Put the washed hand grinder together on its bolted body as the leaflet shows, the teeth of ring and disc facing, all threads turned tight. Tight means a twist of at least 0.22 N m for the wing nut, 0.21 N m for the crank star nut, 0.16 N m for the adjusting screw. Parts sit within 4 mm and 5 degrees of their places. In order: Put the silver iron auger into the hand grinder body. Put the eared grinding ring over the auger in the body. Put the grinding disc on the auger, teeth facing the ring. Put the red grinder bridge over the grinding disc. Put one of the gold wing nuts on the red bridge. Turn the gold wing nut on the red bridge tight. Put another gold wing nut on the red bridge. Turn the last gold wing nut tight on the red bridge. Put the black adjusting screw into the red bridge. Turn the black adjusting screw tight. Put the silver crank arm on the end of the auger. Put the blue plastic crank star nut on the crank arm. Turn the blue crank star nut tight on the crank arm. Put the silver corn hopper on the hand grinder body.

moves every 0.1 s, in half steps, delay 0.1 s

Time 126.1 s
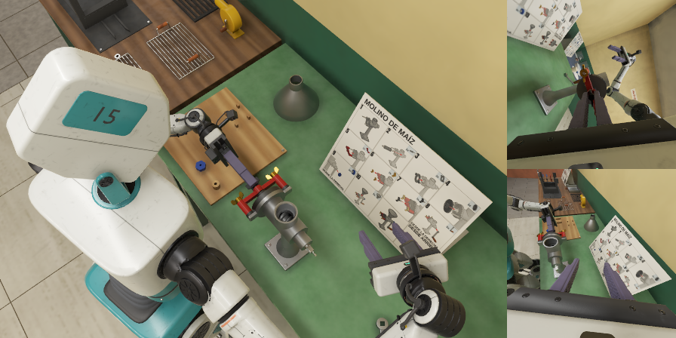C562 R546738335484564575598500521060e511747257 L478775383561501421486402489015e363786437

hold
hold
hold
hold
L500502500531500461500
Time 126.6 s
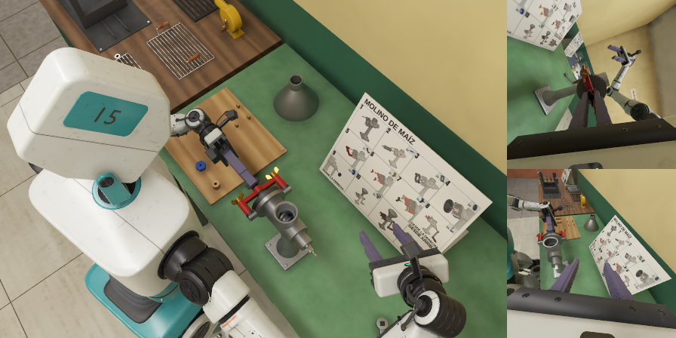C562 R547738335484564575598500521060e511747257 L478775383561501421486402489015e363786437

L500500500560500421500
L500502498572500406500
L500502498572500406500
L498502498572500406500
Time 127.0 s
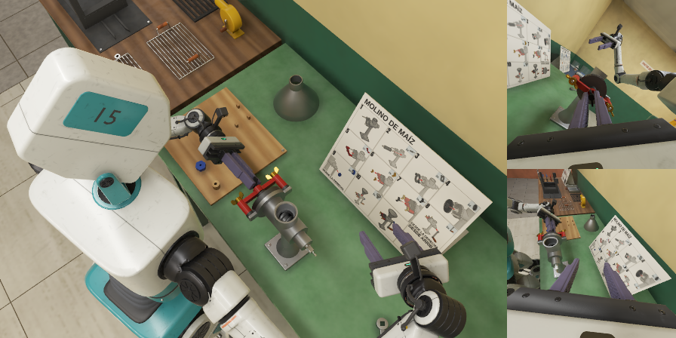C562 R547738335484564575598500521060e511747257 L478775383561500421439436453015e364790433

L498502498572500406500
L498502498572500406500
L498502498567500413522
L500504498543500447500
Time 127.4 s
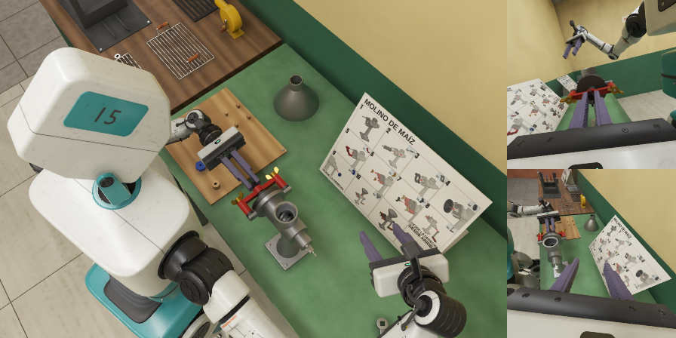C562 R547738335484564575598500521060e511747257 L478775383561499421422519440015e365794427

L500502498516500482500
hold
L500500500500500500500
hold
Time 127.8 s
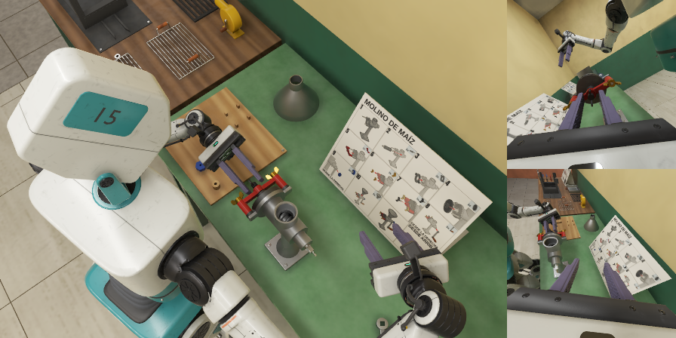C562 R547738335484564575598500521060e511747257 L478776383561500421427539444037e366795425

hold
hold
L496498518494486497500
L492498531491476495500
L499506526488482503500
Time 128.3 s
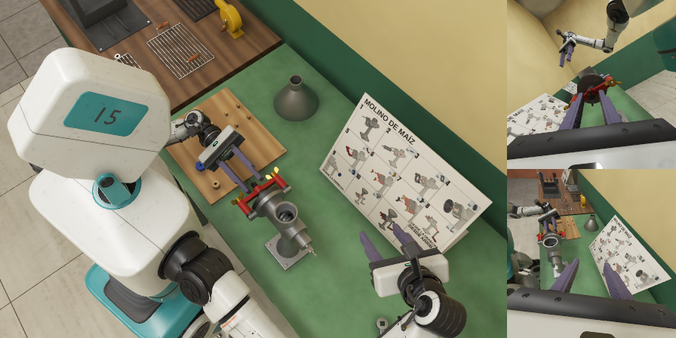C562 R547738335484564575598500521060e511747257 L478775384564498423429538441037e363796424

L512516516486494514500
L520528515483498520500
L518532514483500520500
L518516514485500520500
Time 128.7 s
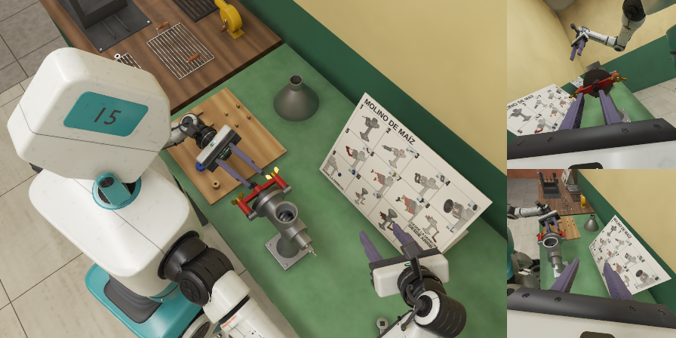C562 R547738335484564575598500521060e511747257 L480779389570496429432526431037e360797422

L520494515485500520500
L522484517485500520500
L519480512485500520500
L504472502485498520500
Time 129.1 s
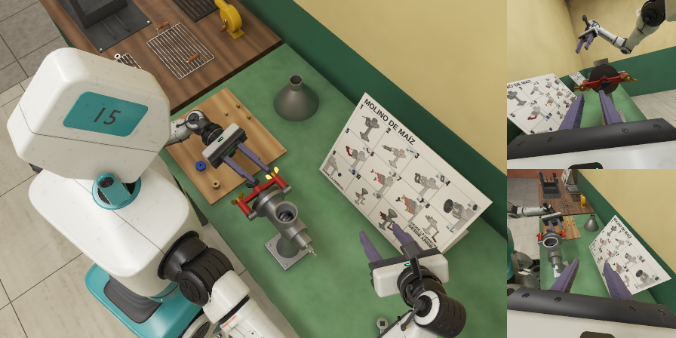C562 R547738335484564575598500521060e511747257 L484779392570499429429508430037e364795425

L489464493484498518500
L487458490484500518500
L489464491483502520500
L483486488485500520500
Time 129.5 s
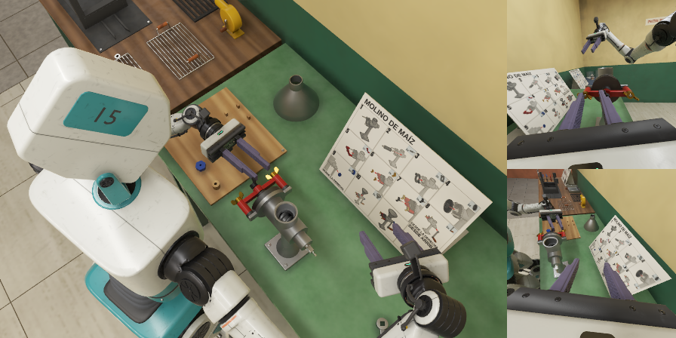C562 R547738335484564575598500521060e511747257 L483772392571501429430489430036e364792430

L476504481484500518500
L472516479484502518500
L474522479483502520500
L486536486485502520500
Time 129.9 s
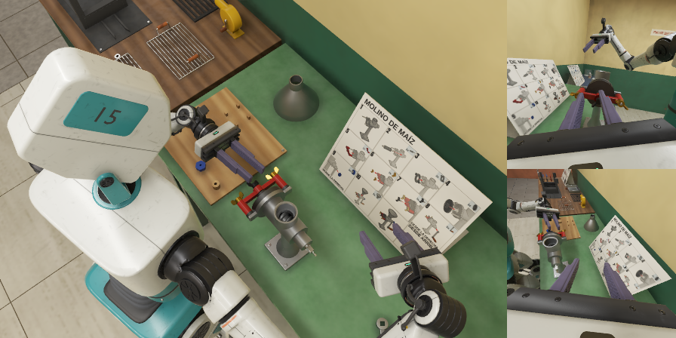C562 R547738335484564575598500521060e511747257 L479772389570503429433471432036e360790432

L495550493485502520500
L496554498485500520500
L496546498485500520500
L505532505485500520500
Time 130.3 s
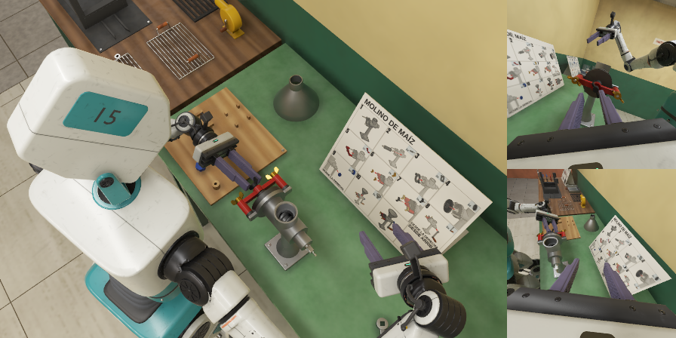C562 R547738335484564575598500521060e511747257 L477781387569506428438453437037e357791431

L518516514485500520500
L526506519485500520500
L524498519485498520500
L516482514485498520500
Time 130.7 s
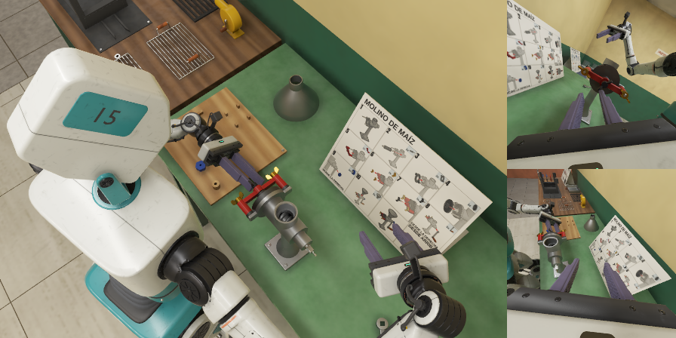C562 R547738335484564575598500521060e511747257 L480785389568508427446437444037e360790432

L513466512485498520500
L515460512486498518500
L513466510484500518500
L497476496483500520500
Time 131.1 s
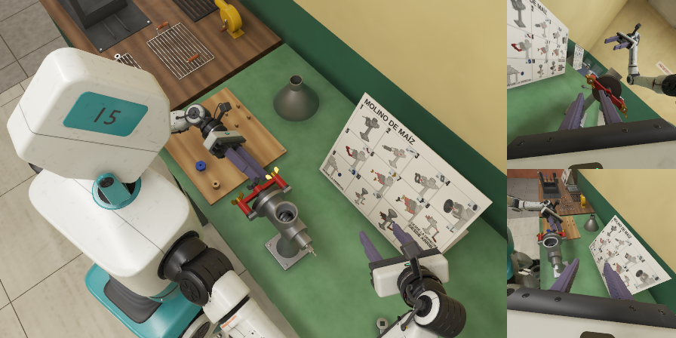C562 R547738335484564575598500521060e511747257 L483780391567510426457424451036e364787437

L480482483483500520500
L472486479484500518500
L473494477484500518500
L471514476485502520500
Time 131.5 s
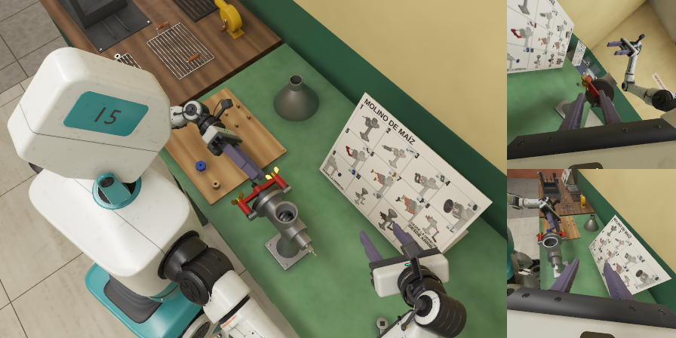C562 R547738335484564575598500521060e511747257 L481775389566511425470413461036e363784440

L471528476486502518500
L480524483491502511500
hold
hold
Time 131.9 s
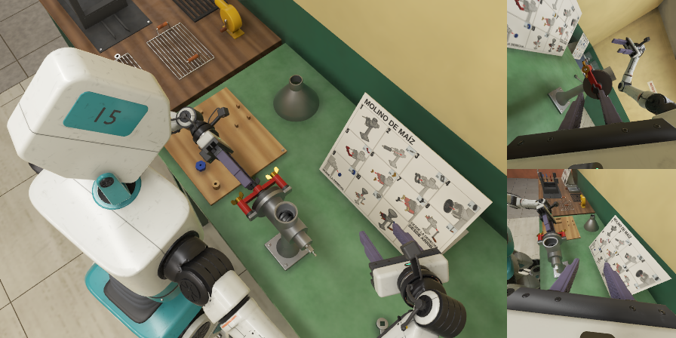C562 R547738335484564575598500521060e511747257 L475779385564512424481407470037e358784439

hold
L487512490495500509500
L478522483488500517500e479506491
L487526490485500520500e489508491
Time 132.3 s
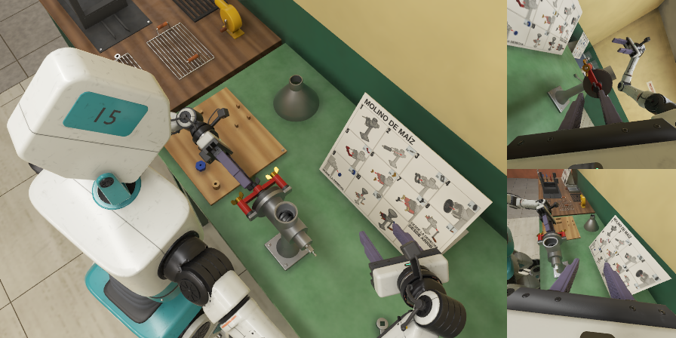C562 R547738335484564575598500521060e511747257 L474780384563512423483406472037e357784439

L504528502485500520500e506504497
L515526510485500520500
L518520514485500520500
L522502519485500520500
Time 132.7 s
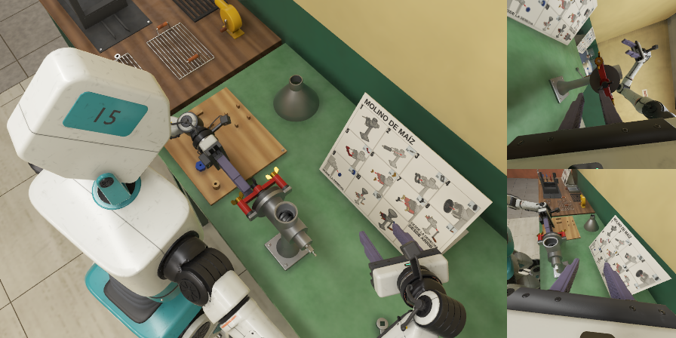C562 R547738335484564575598500521060e511747257 L474786384562512422498402483037e358785438

L530486522485500520500
L533484526485498520500
L530484522483498520500
L511478507485500520500
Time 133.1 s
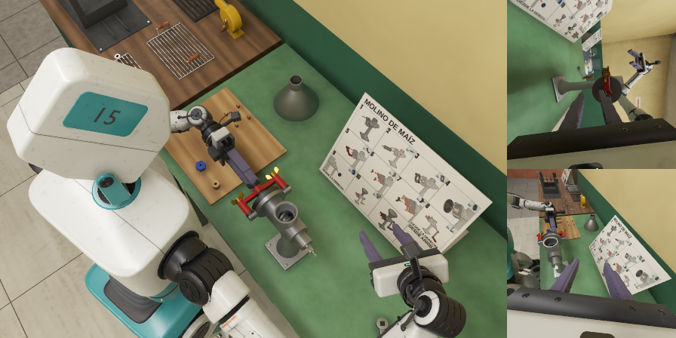C562 R547738335484564575598500521060e511747257 L479785388559513421513401494036e364783440

L497470496485500520500
L487466490484498518500
L483470488484500518500
L472484479483500520500
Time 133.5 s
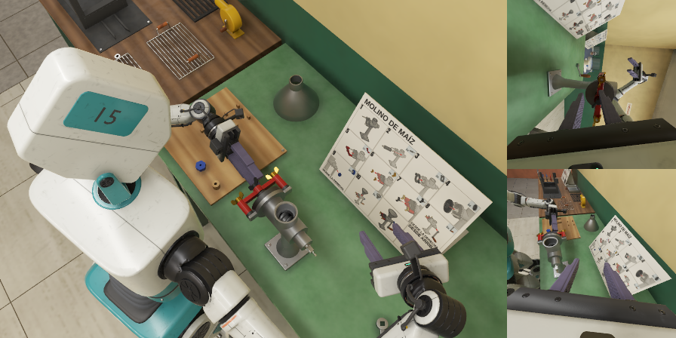C562 R547738335484564575598500521060e511747257 L480779388558512419528404505036e366780443

L461496469483500520500
L456496465486502518500
L459496469486502518500
L476510481483502520500
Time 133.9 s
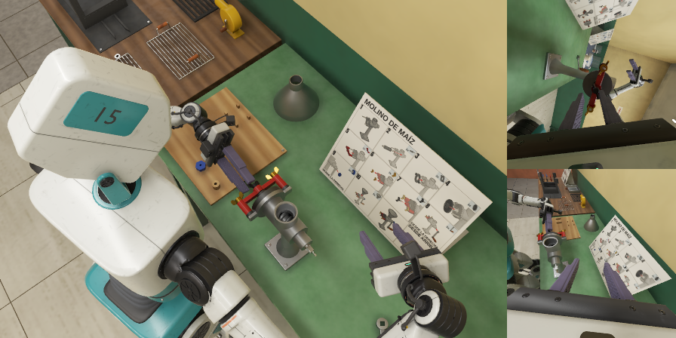C562 R547738335484564575598500521060e511747257 L473777383557512418542411516037e360779445

L489526491483502520500
L495532495485502520500
L500532500485502520500
L515524512485502520500
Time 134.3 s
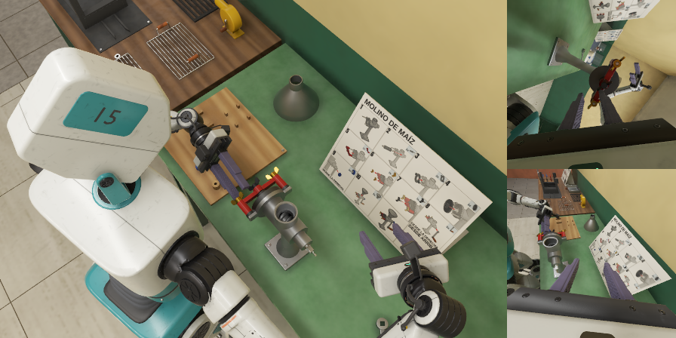C562 R547738335484564575598500521060e511747257 L469780380555510417555421527037e358779444

L530516522485502520500
L533518524485500520500
L530514522485498520500
L520494515485498520500
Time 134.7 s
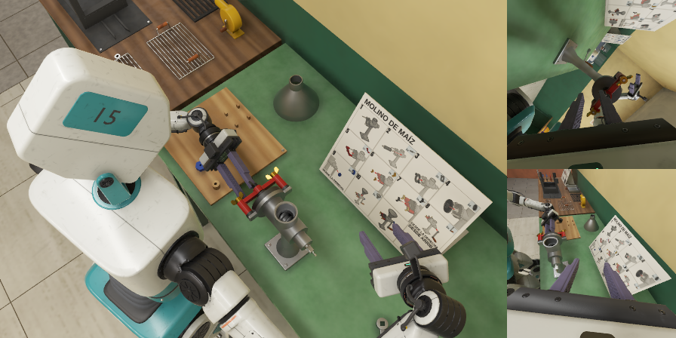C562 R547738335484564575598500521060e511747257 L474785383552508415566433534036e363780443

L515474512485498520500
L509466509485500520500
L503464504486500518500
L489462491484500518500
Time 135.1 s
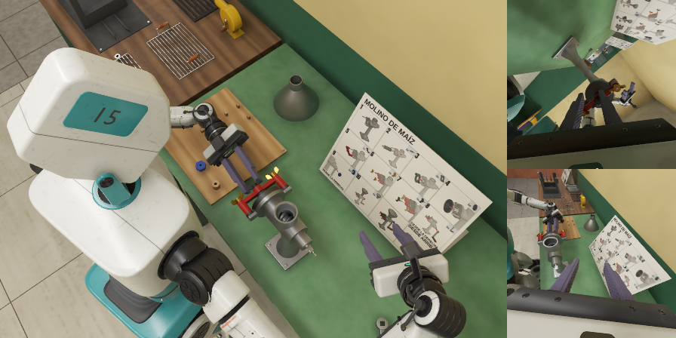C562 R547738335484564575598500521060e511747257 L477781386551507414575449541036e367777445

L474464481484498518500
L470470478491500511500
L480482483
L506500503
